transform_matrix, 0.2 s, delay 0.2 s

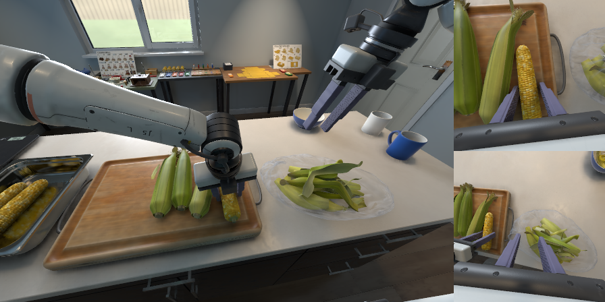R 447 -319 236, 16 19 -97, -6 -98 -20, 44. L 411 -77 56, 23 -11 -97, -2 -99 10, 51. Base. Head -12 41. Camera 152 -17 453, 74 -16 -66, -21 -98 0
right matrix: 0.986 -0.057 0.157 0.447 -0.087 -0.977 0.193 -0.319 0.143 -0.204 -0.969 0.236; gripper: 0.044
left matrix: 0.972 -0.024 0.234 0.411 0.001 -0.994 -0.107 -0.077 0.235 0.104 -0.966 0.056; gripper: 0.051
base: 0.000 0.000 0.000
head: -0.208 0.716

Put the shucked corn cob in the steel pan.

left matrix: 0.972 -0.024 0.233 0.411 0.001 -0.994 -0.106 -0.077 0.234 0.104 -0.967 0.056; gripper: 0.032
head: -0.210 0.716
